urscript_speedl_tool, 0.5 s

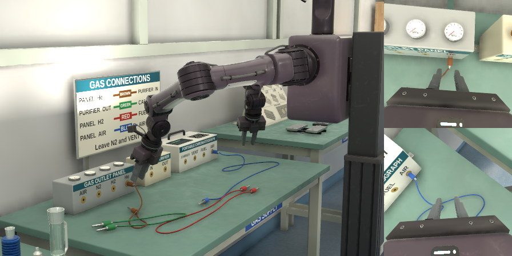R 237 469 2298, -9 91 41, 98 0 21, 31. L -186 494 1833, -36 91 23, 54 0 84, 31. Base. Camera 1307, 0 17 98, 100 0 0

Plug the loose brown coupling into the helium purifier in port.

speedl(in_tool([-0.001, 0.000, -0.001, 0.00, 0.00, 0.00]), a=5) # right
rq_move(182) # right
speedl(in_tool([-0.128, -0.173, -0.065, -0.18, 0.00, 0.38]), a=5) # left
rq_move(183) # left
set_base([0.000, 0.000, 0.000])
